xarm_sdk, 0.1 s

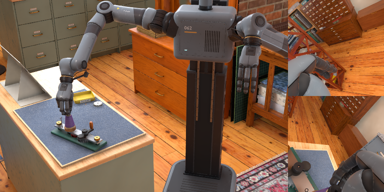R 440 -592 155, 0 1 -100, 100 6 0, 19, tips 16 28 123, 25 63 124, 6 64 125, -14 43 56. L 565 219 445, 0 1 -100, -100 1 0, 96, tips 17 13 122, 29 -106 123, 6 -107 125, -18 -107 121. Base. Camera 1977 254 1094, -85 -26 -45, -27 96 -3
right.set_servo_cartesian([439.8, -591.7, 154.9, 179.9, -0.5, 93.7])
right.set_gripper_position(168)
right.move_thumb(16.4, 28.5, 123.2)
right.move_index(25.0, 63.3, 124.0)
right.move_middle(5.6, 64.5, 124.6)
right.move_ring(-13.6, 43.1, 56.4)
left.set_servo_cartesian([565.1, 219.3, 444.6, 179.9, 0.5, -90.4])
left.set_gripper_position(850)
left.move_thumb(16.9, 12.7, 122.0)
left.move_index(29.1, -106.0, 123.5)
left.move_middle(5.6, -106.9, 124.6)
left.move_ring(-18.0, -107.0, 121.0)
base.move(0.0, 0.0, 0.0)

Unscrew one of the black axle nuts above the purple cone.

right.set_servo_cartesian([440.0, -589.9, 152.7, 180.0, -1.0, 99.1])
right.set_gripper_position(36)
right.move_thumb(16.5, 41.0, 120.1)
right.move_index(25.2, 60.1, 123.2)
right.move_middle(5.6, 58.2, 122.0)
right.move_ring(-13.5, 43.2, 56.4)
left.set_servo_cartesian([565.8, 219.2, 444.4, 179.9, 0.5, -90.4])
